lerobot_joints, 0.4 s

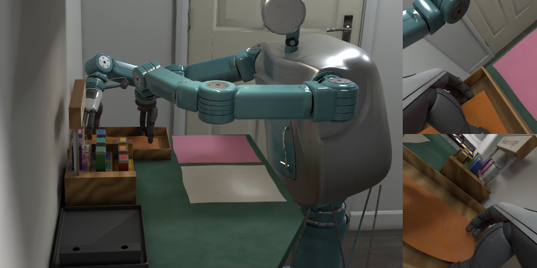R joints 84 28 -42 63 84 -78 -45, 689 -179 828, 5 11 -99, 41 90 12, 60, tips 15 9 124, 21 84 126, 4 84 125. L joints 107 -4 -87 68 101 -64 -25, 525 -143 827, 1 11 -99, 6 99 11, 60, tips 15 -9 125, 21 -84 126, 4 -85 126. Torso joints 132. Base. Camera 879 1520 1416, -28 -90 -32, -96 29 4
{"right_j1.pos": 83.6, "right_j2.pos": 28.2, "right_j3.pos": -41.7, "right_j4.pos": 62.9, "right_j5.pos": 83.7, "right_j6.pos": -77.6, "right_j7.pos": -44.8, "right_grip.pos": 63, "right_thumb_x.pos": 15.1, "right_thumb_y.pos": 8.5, "right_thumb_z.pos": 124.4, "right_index_x.pos": 21.2, "right_index_y.pos": 83.9, "right_index_z.pos": 125.6, "right_middle_x.pos": 3.9, "right_middle_y.pos": 84.1, "right_middle_z.pos": 125.2, "left_j1.pos": 106.6, "left_j2.pos": -3.6, "left_j3.pos": -87.2, "left_j4.pos": 67.6, "left_j5.pos": 100.5, "left_j6.pos": -63.8, "left_j7.pos": -25.2, "left_grip.pos": 63, "left_thumb_x.pos": 14.6, "left_thumb_y.pos": -9.3, "left_thumb_z.pos": 124.5, "left_index_x.pos": 20.9, "left_index_y.pos": -84.1, "left_index_z.pos": 125.6, "left_middle_x.pos": 4.0, "left_middle_y.pos": -84.8, "left_middle_z.pos": 125.6, "t1.pos": 132.4, "forward.pos": 0.0, "left.pos": 0.0, "turn_left.pos": 0.0}

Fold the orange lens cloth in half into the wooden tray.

{"right_j1.pos": 84.1, "right_j2.pos": 28.2, "right_j3.pos": -41.6, "right_j4.pos": 63.0, "right_j5.pos": 83.8, "right_j6.pos": -78.0, "right_j7.pos": -44.4, "right_grip.pos": 65, "right_thumb_x.pos": 15.0, "right_thumb_y.pos": 6.4, "right_thumb_z.pos": 124.4, "right_index_x.pos": 21.1, "right_index_y.pos": 84.0, "right_index_z.pos": 125.6, "right_middle_x.pos": 3.9, "right_middle_y.pos": 84.2, "right_middle_z.pos": 125.1, "left_j1.pos": 107.3, "left_j2.pos": -3.5, "left_j3.pos": -87.2, "left_j4.pos": 67.7, "left_j5.pos": 101.2, "left_j6.pos": -64.0, "left_j7.pos": -25.1, "left_grip.pos": 63, "left_thumb_x.pos": 14.7, "left_thumb_y.pos": -9.3, "left_thumb_z.pos": 124.5, "left_index_x.pos": 20.9, "left_index_y.pos": -84.3, "left_index_z.pos": 125.6, "left_middle_x.pos": 4.1, "left_middle_y.pos": -85.4, "left_middle_z.pos": 125.6, "t1.pos": 132.2, "forward.pos": 0.0, "left.pos": 0.1, "turn_left.pos": 0.0}
